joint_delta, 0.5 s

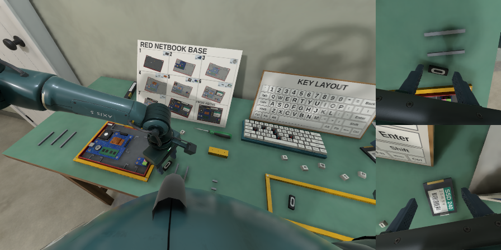R joints 64 81 -70 45 -88 83 141, 346 -724 883, 1 1 -100, 4 -100 -1, 87. L joints 96 20 -115 114 -94 67 -36, 351 43 847, 0 0 -100, -78 63 0, 57. Torso joints 375. Base. Head -5 48. Camera 108 -7 1301, 67 -6 -74, -9 -100 0

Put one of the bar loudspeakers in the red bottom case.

L486497491493484491500500 B500500500
